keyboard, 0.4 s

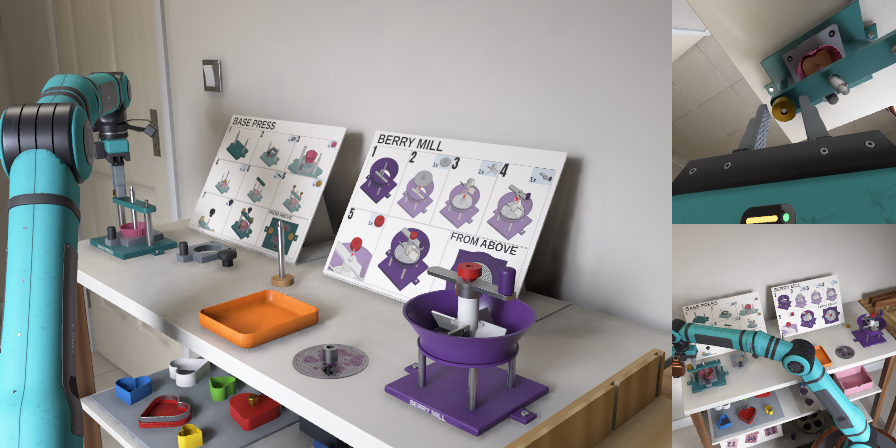R -504 326 1570, 0 100 1, 43 1 -90, 39. Camera 444, -1 26 97, 100 2 0

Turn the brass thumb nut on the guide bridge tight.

> r1 w1
